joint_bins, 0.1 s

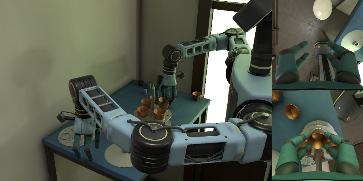R joints 58 96 -63 129 90 -76 -96, 368 -350 139, 11 8 -99, -64 77 0, 33, tips 18 -25 131, 19 24 131, -19 23 131, -19 -24 131. L joints 93 30 -86 76 -89 96 -44, 553 149 202, 0 0 -100, 0 -100 0, 49, tips 19 33 131, 19 -32 131, -19 -32 131, -19 32 131. Torso joints 690. Base. Camera 247 927 825, 17 -88 -45, -98 -19 0

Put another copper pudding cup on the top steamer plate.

127 127 127 127 126 130 128 42 128 128 128 128 128 128 128 128 128 128 128 128 128 128 128 128 128 128 128 111 128 128 128 128 128 128 128 128 128 128 128 128 128 128 128 128
